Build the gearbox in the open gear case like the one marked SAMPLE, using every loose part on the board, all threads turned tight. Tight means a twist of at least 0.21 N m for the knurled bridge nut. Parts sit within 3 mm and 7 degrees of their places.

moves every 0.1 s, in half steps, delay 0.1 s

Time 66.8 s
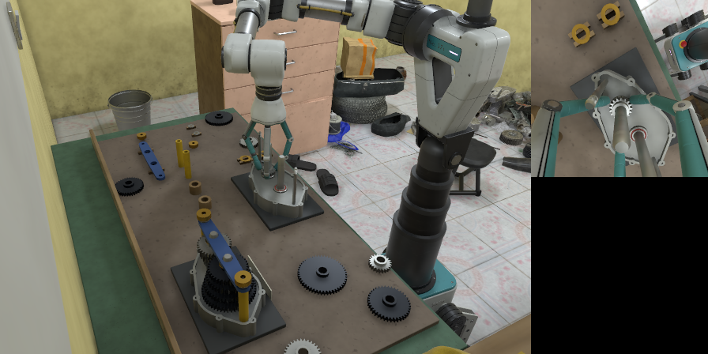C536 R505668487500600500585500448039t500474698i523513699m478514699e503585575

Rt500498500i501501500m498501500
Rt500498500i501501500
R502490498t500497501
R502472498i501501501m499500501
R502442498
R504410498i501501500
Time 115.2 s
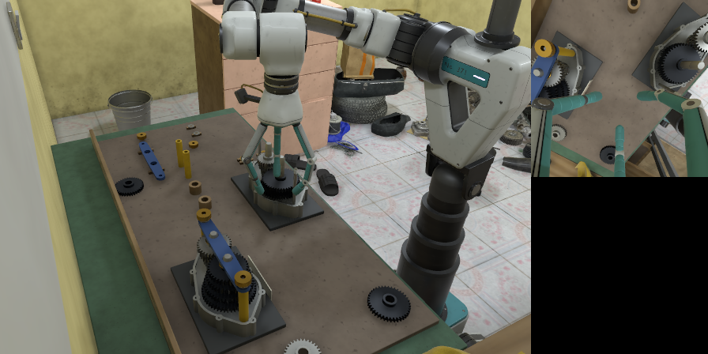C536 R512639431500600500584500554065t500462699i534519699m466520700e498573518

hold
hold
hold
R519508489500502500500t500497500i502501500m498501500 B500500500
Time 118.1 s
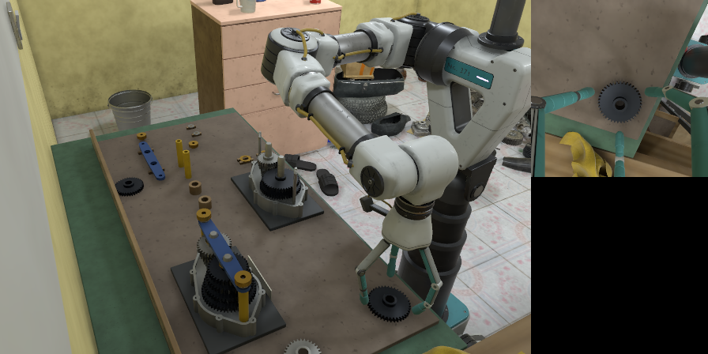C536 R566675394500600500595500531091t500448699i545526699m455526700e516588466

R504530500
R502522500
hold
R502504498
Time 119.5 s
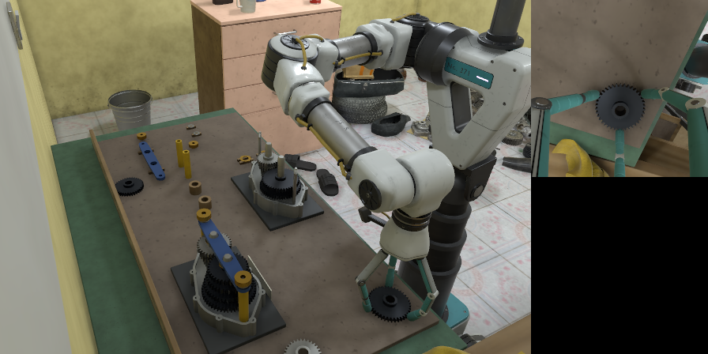C536 R566679393500600500595500531076t500457700i539523699m461523700e516590466

Rt500549483i441465474m560464473
R502494500t500547484i442464474
R502482502t500549484i440464473m560463473
R497466510t500548484
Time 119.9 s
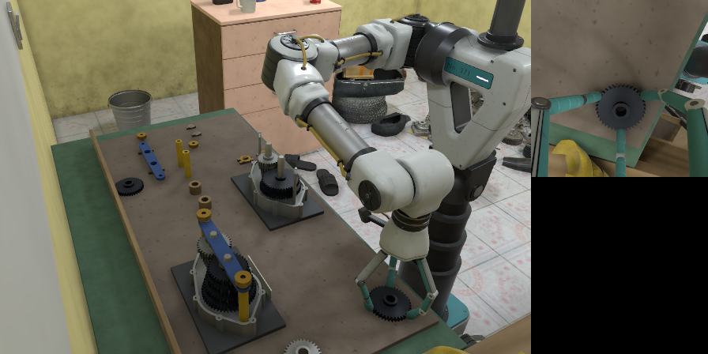C536 R566679394500600500595500531070t500461698i536523699m464524699e516590466

R486446523
R472436546
R455430569
R445432586
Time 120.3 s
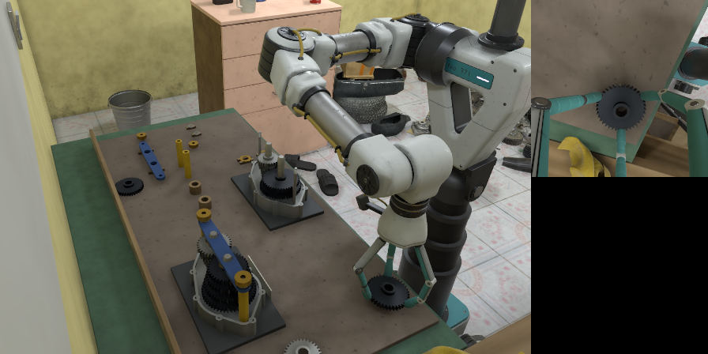C536 R563671398500600500595500531070t500462698i536524699m464524699e512584473

R440434596
R438434598
R438434598
R438434598
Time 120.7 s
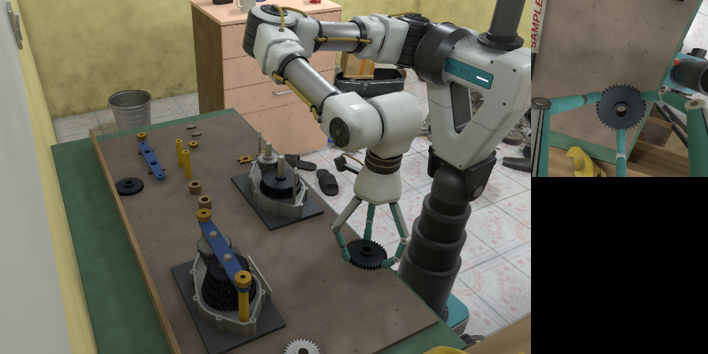C536 R552661414500600499595500531070t500462698i536524699m464524699e503579491

R440436596
R438436596
R438436596
R438434596e490478624
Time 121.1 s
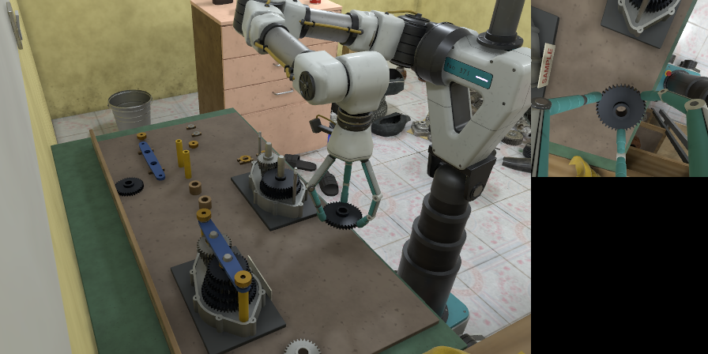C536 R541650431500600499595500531070t500462698i536524699m464524699e498575512

R440436598e496482624
R438444598e502488625
R436458601
R434472603
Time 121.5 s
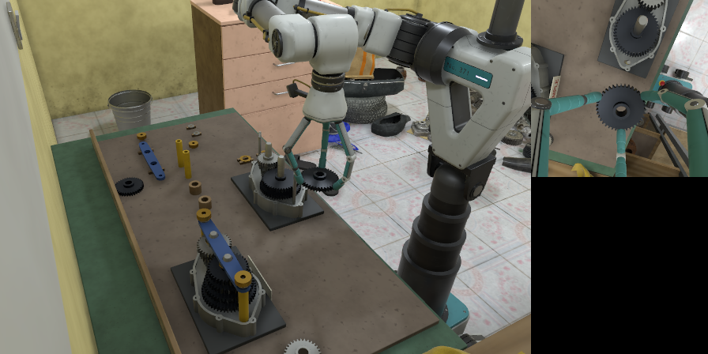C536 R530641447500600499595500531070t500462698i536524699m464524699e498573533

R432484605
R438496600
R447506586
R461516563
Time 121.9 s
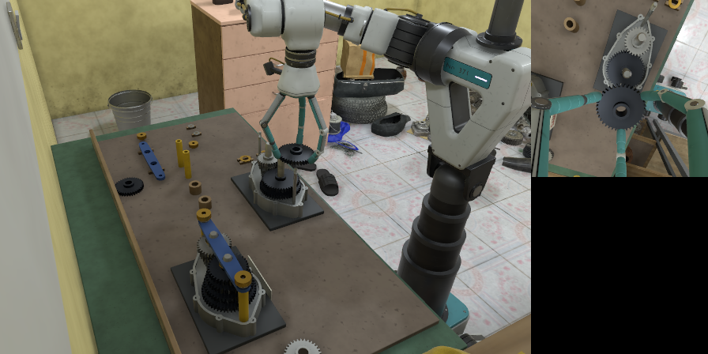C536 R518639465500600499595500532070t500462698i536524699m464524699e501577553

R477520538
R490518519
R498510506
hold
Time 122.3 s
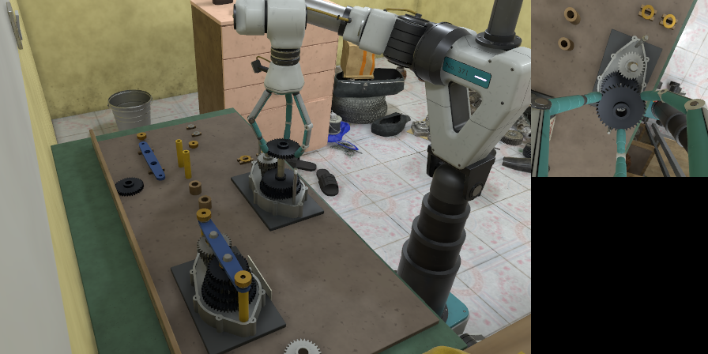C536 R513642472500600500595500531070t500462698i536524699m464524699e502580559

hold
hold
R502506496500498500500
R500516496500494500500e502506506
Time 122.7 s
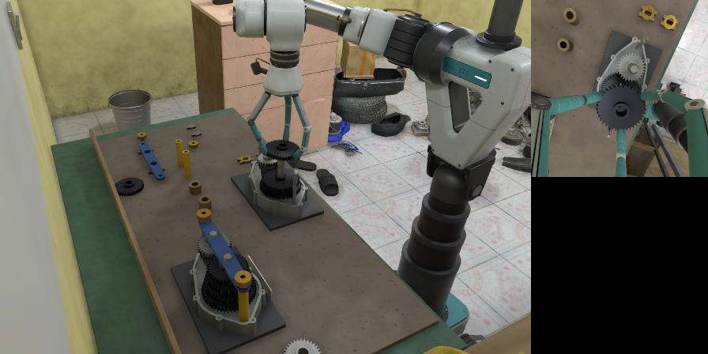C536 R513643472500600500595500532070t500462698i536524699m464524699e502580559

R498524496500492500500e502506506
R500528498500492500500
R502538498500492500500
R504548500
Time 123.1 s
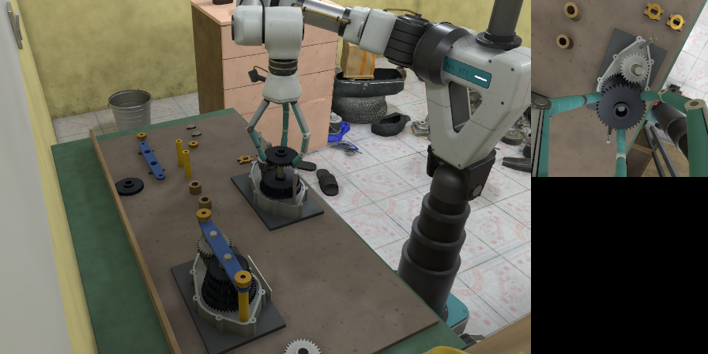C536 R513649471500600500593500536070t500462698i536524699m464524699e502581559

R504546500
R504536500
R504524500
R504518500
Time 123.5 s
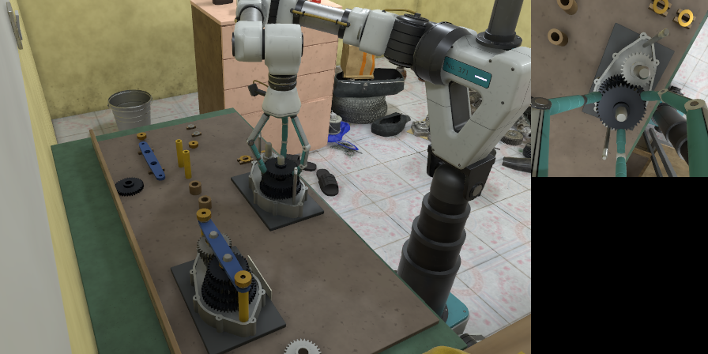C536 R513656471500600500593500537070t500462698i536524699m464524699e502585559

R502514500
R502512500
hold
R504502498
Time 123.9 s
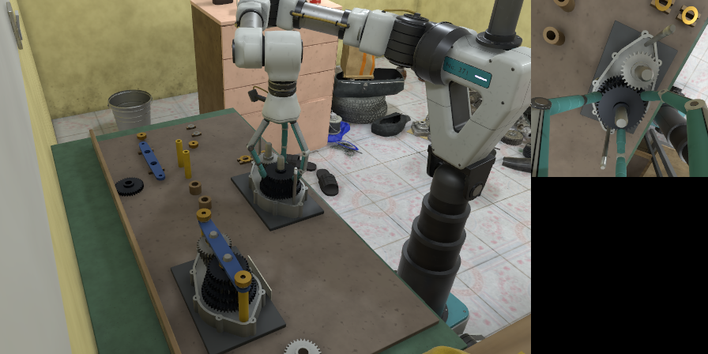C536 R513659472500600500593500537070t500462698i536524699m464524699e501586559

hold
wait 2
R502498500t500547484i441463473m559463473
Rt500534491i455471484m545471484
Rt500508499i483488497m516487497
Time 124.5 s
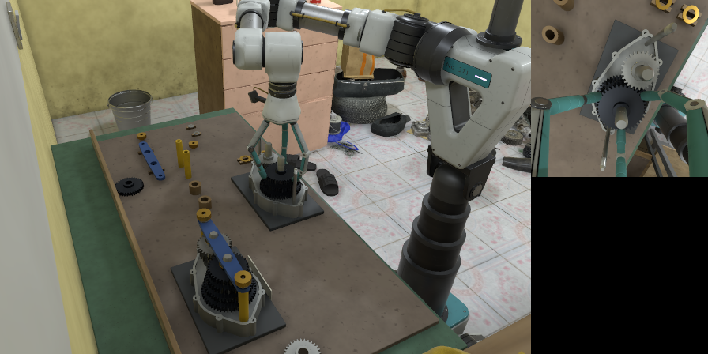C536 R513659471500600500593500537070t500462698i536524699m464524699e501586559

Rt500490502i505500501m494500501
Rt500488502i508502501m492502501
Rt500489501i508503500m492503500
Rt500494500
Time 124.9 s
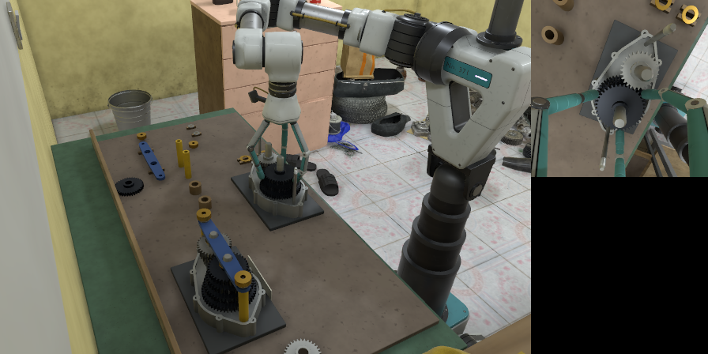C536 R513659472500600500593500537085t500451700i542524700m458525700e501586559

Rt500500499i501501500m499500500
R504496498t500502500
R504486498
R504472498i499499500m501500500
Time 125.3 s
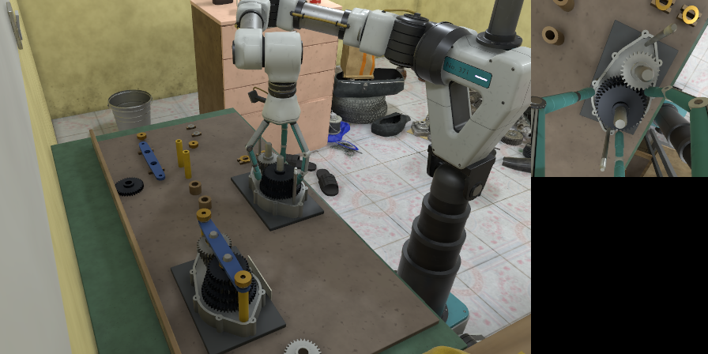C536 R513659471500600500593500537090t500449700i545526700m455525700e501586559

R504448500
R502430500
R502424498
R504430498
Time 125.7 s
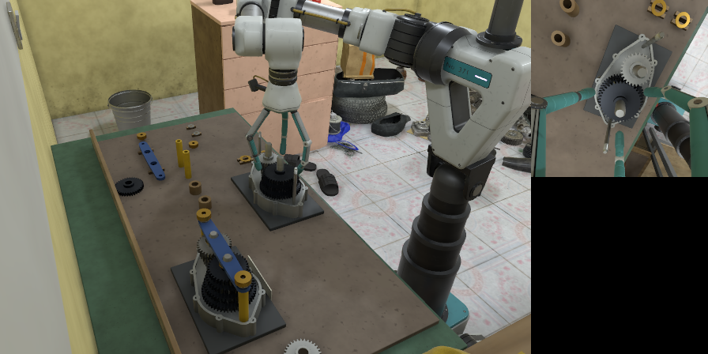C536 R513649472500600500593500537089t500449700i544525700m456526700e502583559

R504444498e506474502
R504460498e506480506
R502476500e504492506
Re502502504
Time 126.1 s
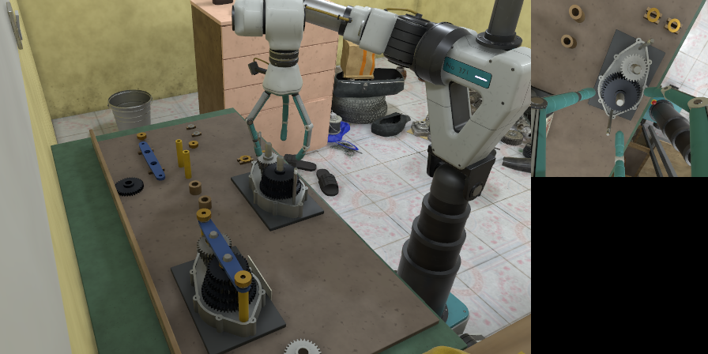C536 R513642472500600500593500537089t500449700i544525700m456526700e502579559

hold
hold
hold
R506492478t500503500i498499500m502499500
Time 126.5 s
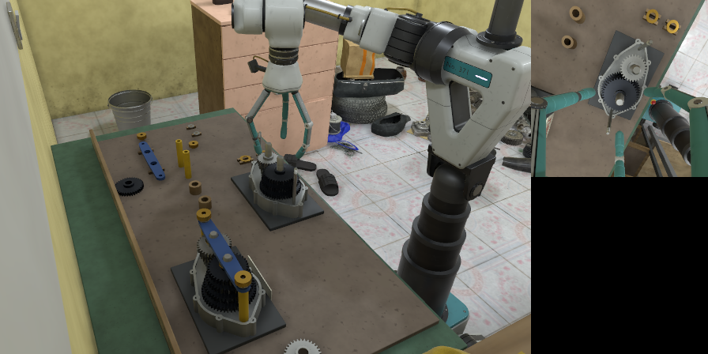C536 R513641472500600500593500537089t500449700i544525700m456526700e502579559

R507486456t500505500i496498500m504497500
R510484421t500505500i496498500
R512490395t500504500i496498500m504498500
R516496377500498502500t500511498i486492498m514492498e479482386
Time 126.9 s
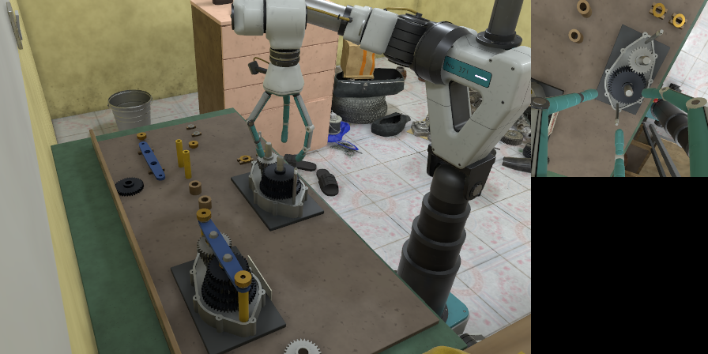C536 R514639461500600500593500537079t500455700i540523700m460523700e499577547

R516504371t500501500i498499500m502499500e485484377
R516512369e491488377
R516520371
R516526371
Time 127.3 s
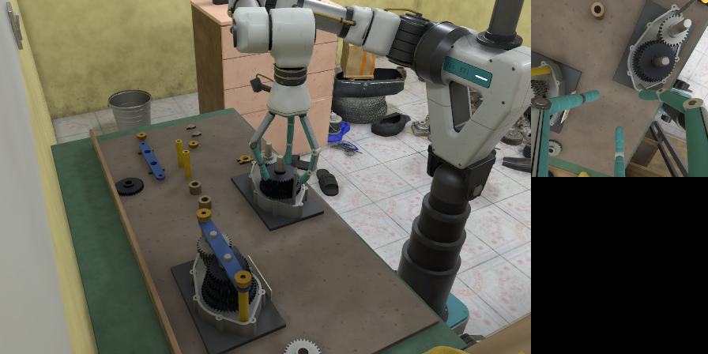C536 R516641439500600501592500538074t500456700i538522700m463522700e498574525

R516528373
R516530371
R516530371498498500500
R516530371
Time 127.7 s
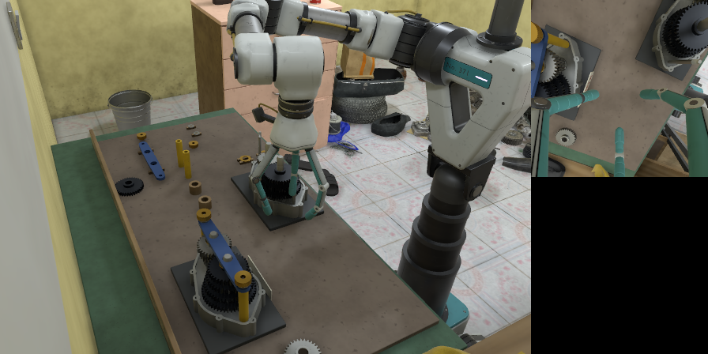C536 R518647417500600501592499538075t500456700i538522700m462522700e500576503

R516528371
R516530373
R516530373
R516536375
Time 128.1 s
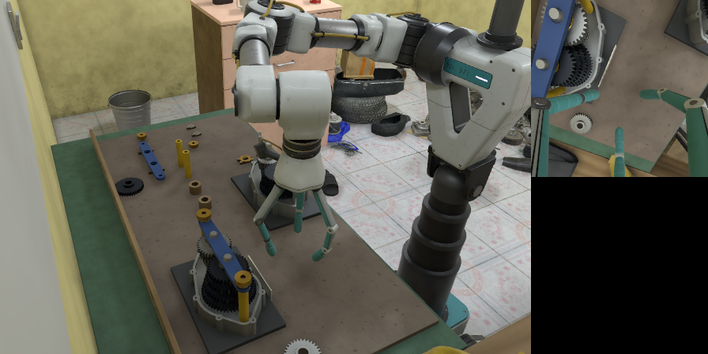C536 R520652395501600501592499539075t500456700i538522700m462522700e507580483

R515544379
R513558387498498502500
R512570397
R511570409
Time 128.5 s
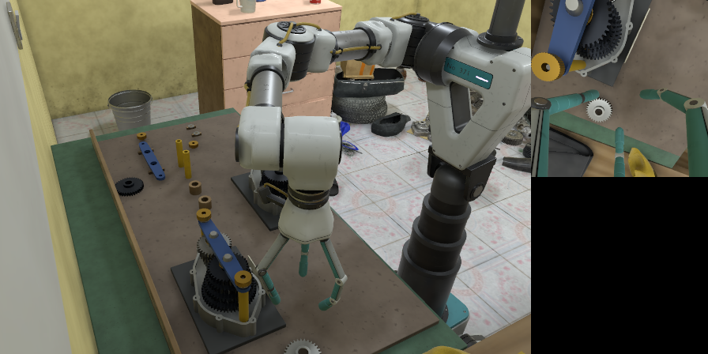C536 R522661376501600501592499540075t500456700i538522700m462522700e518587464

R510564425
R508548444
R507532462
R506516478
